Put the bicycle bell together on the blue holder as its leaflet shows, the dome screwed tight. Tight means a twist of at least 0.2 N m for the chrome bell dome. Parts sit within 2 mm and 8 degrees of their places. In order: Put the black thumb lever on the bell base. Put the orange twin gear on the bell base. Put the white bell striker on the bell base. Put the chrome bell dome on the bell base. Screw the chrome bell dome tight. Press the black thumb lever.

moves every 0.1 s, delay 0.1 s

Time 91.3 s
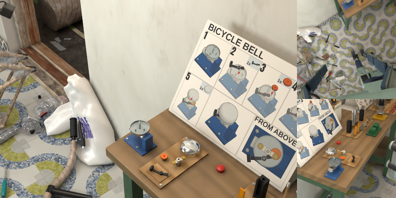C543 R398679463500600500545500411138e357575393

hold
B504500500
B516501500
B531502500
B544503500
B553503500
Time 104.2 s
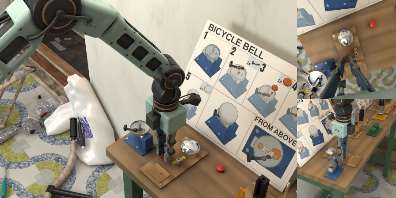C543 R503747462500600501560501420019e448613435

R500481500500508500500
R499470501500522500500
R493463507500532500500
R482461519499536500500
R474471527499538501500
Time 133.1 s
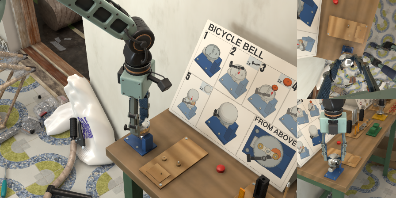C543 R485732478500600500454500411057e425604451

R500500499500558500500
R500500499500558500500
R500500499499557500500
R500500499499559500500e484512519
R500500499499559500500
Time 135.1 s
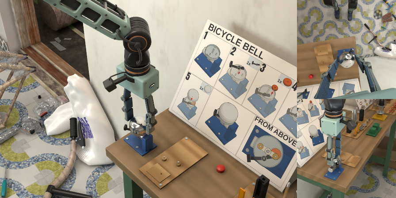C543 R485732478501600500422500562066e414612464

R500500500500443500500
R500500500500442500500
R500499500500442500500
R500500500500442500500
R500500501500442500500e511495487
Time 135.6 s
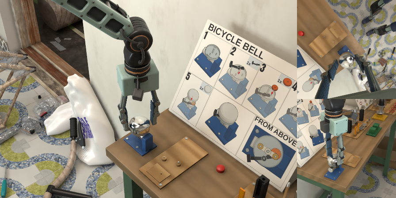C543 R485732478501600500408501462066e421606456

R500500500500442500500
R500499500500442500500
R500500500500442500500
R500500500500442500500
R500500500500443500500
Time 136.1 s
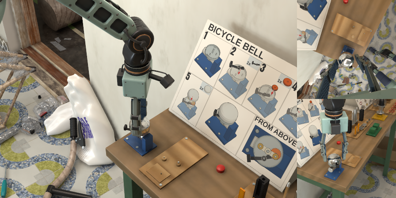C543 R485732478501600501493501400066e427603448

R499500500500442500500
R499500500499442500500
R500500500499442500500
R500500500500442500500
R500500500500442501500
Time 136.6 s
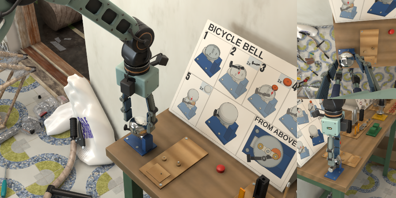C543 R485732478501600500586499449066e434602439

R500500500500442500500
R500500500500443500500
R500500500500442500500e512502487
R500500500500442500500
R500500501500441500500
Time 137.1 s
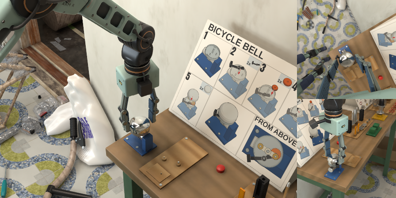C543 R485732478501600500584500554066e441603431

R500500500500442500500
R500500500500441500500
R500501500500441500500
R500501500500444500500
R500501500500453500500
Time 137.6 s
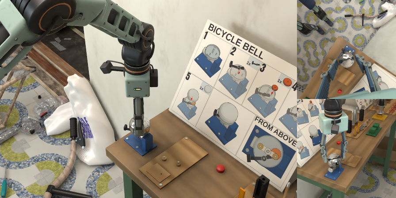C543 R485732478501600500489500599066e448606422

R500500500501463500500
R500500500501480501500
R500500500500494501500
R500500500
hold
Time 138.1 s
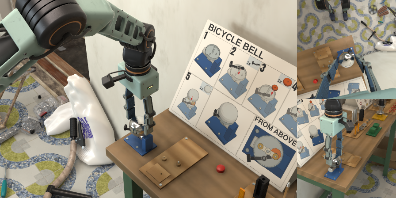C543 R486732478500600500438500578066e452608417

R500500500
hold
R500500500500500500482
R500500500
hold
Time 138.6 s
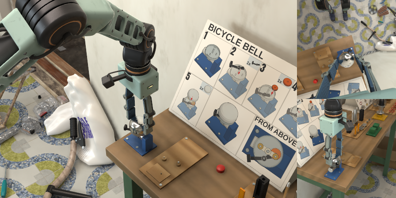C543 R485732478500600500438500578057e452608417

hold
hold
hold
R500500501500508500500
R500500501500521500500
R500500500500536500500
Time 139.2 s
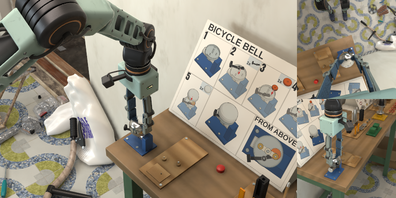C543 R485732478500600500442500581057e452608418

R500500500500549500500
R500500500500556500500
R500500500500559500500
R500501500500559500500
R500501500500558500500
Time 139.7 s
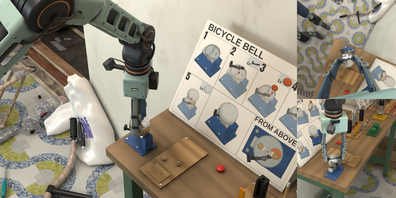C543 R485732478500600500529499596057e446604425

R500501500500559500500e484495519
R500501500500558500500
R500501500499558500500
R500501499499558500500
R500501499500559500500
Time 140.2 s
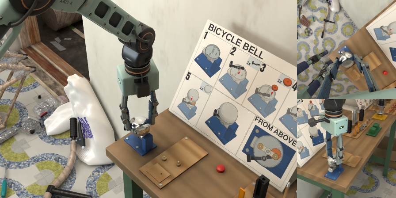C543 R485732478501600501598499518057e439602434

R500501499500558501500
R500501499500558501500
R500501499500557501500
R499500499500559501500
R499500499500558501500
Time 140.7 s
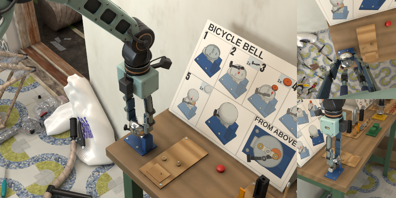C543 R486732478501600500560500420057e432602442

R499500499500558501500
R499500499500558500500
R499500499500559500500
R500500499500559500500
R500500499500558500500
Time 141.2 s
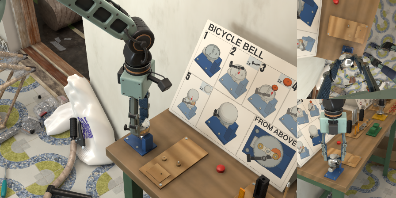C543 R486732478500600500455500411057e425604451

R500500499500558500500
R500500499500558500500
R500500499499558500500e484511518
R500500500499559500500
R500500500499558500500
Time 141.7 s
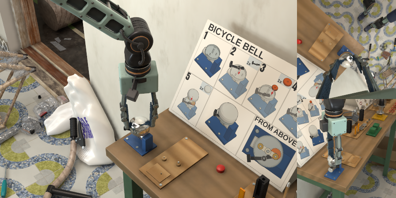C543 R485732478500600501400500501057e418608459

R500500499500552500500
R500500499500544500500
R501500499500529500500
R501500499500513500500
hold
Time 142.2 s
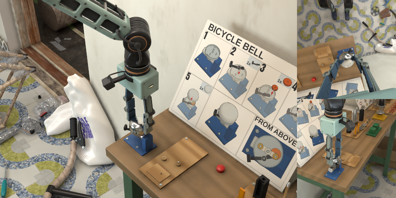C543 R485732478500600501436500577057e413613465

hold
R501500499500499500510
R501500499500499500509
hold
hold
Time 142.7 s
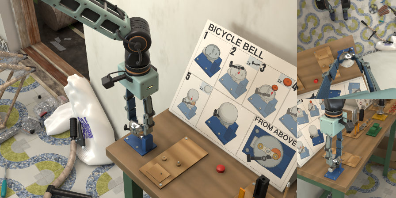C543 R486732478501600501438500579065e413613466

R499500501500497500500
R499500500500486500500
R500499500500471500500
R500499500500456500500
R500499500500447500500
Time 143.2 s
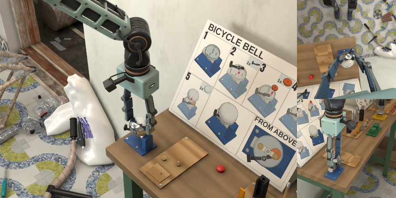C543 R485732478500600501422500562066e414612464

R500500500500442500500
R500500500500441500500e510492488
R500500501500442500500
R499500501500443500500
R500499500500442500500
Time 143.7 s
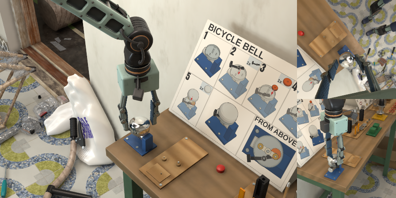C543 R485732478500600500408500462066e420607457

R500500500500442500500
R500500500500442500500
R500500500500442500500
R500500500500443500500
R500500500500443500500
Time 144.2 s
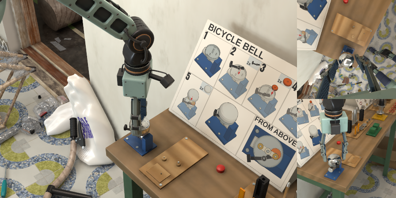C543 R485732478501600500493500400066e427603448

R500500500500442500500
R500500500500441500500
R500500500500442500500
R500500500500442500500
R500500500500442500500
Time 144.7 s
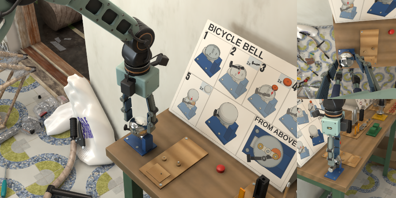C543 R485732478501600500586499449066e434602439

R500500500500441500500
R500500500500441500500
R499500500500442500500
R500500500500443500500e511503488
R500500500500442500500
